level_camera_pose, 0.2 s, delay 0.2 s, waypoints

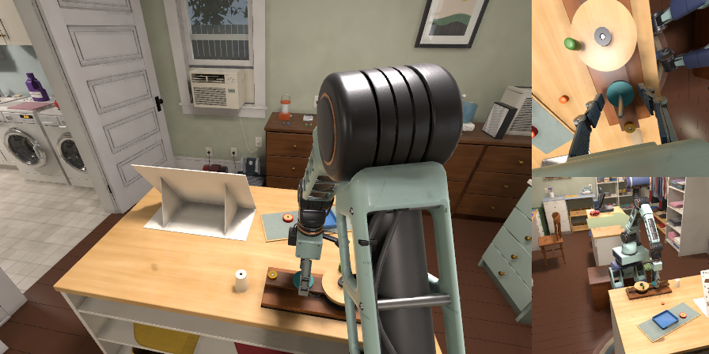R 108 601 449, 0 100 -1, -16 -1 -99, 74. Base. Camera 684, 0 52 85, 100 0 0
R527650362500600499484499401074 B500500500

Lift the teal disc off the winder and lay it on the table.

R527651362500600499482499402044
